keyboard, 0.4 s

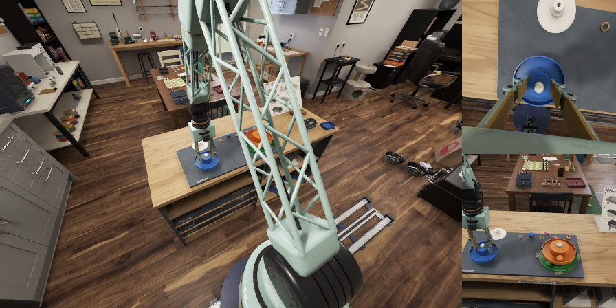R -150 674 656, 0 100 1, 89 0 46, 60. Camera 773, 0 70 71, 100 0 0

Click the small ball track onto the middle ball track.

> d80 r23 w50 x12
